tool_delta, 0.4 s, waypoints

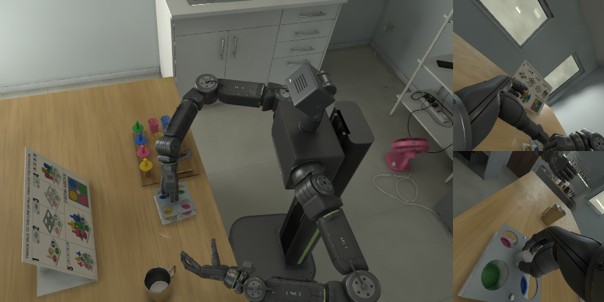R -107 1183 745, -1 100 0, 13 0 -99, 17, tips 13 25 104, 20 55 105, 5 54 105, -8 34 51, -17 33 47. L -4 1030 466, -46 0 89, 89 0 46, 81, tips 13 10 103, 18 -89 104, 3 -90 105, -11 -90 102, -24 -88 86. Base. Camera 1260, 6 77 63, 100 -8 0

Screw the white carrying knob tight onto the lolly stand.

R500500502500502588485t501516495i499493498m500492497r500500498l500500497 L499499500500500500500 B500500500
